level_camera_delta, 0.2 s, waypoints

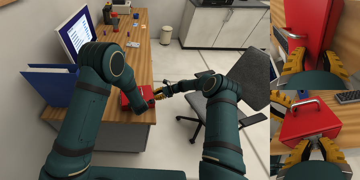R 145 671 548, -86 51 3, 2 -2 100, 18. L 8 650 463, -7 76 65, 9 65 -75, 44. Camera 711, 0 75 66, 100 0 0

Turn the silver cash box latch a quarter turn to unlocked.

R498503501481500498495 L499505501498500500496
